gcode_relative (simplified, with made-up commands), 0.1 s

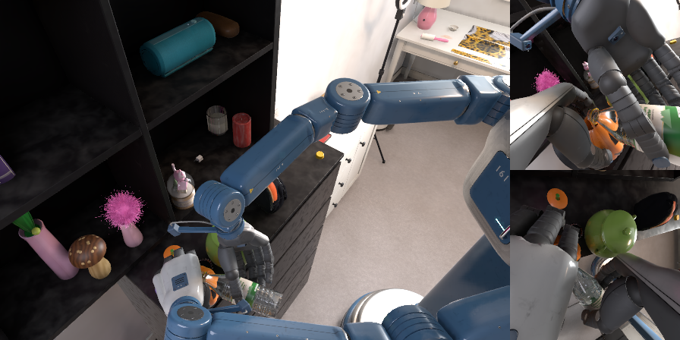R 853 113 125, -10 71 -69, -27 -69 -67, 50, tips 22 27 177, 30 98 178, 5 99 178, -18 97 172, -40 94 155. L 969 66 94, -4 -25 -97, -29 93 -23, 93, tips 21 -7 177, 30 -121 178, 6 -122 178, -17 -117 173, -39 -126 155. Camera 867 450 956, -8 -66 -75, -99 11 0

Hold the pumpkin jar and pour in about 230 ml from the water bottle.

T1 G91 G1 X-0.2 Y0.1 Z0.3 A0.0 B0.3 C0.0 S35.7
T2 G91 G1 X0.0 Y0.0 Z0.0 A0.0 B0.0 C0.0 S78.2
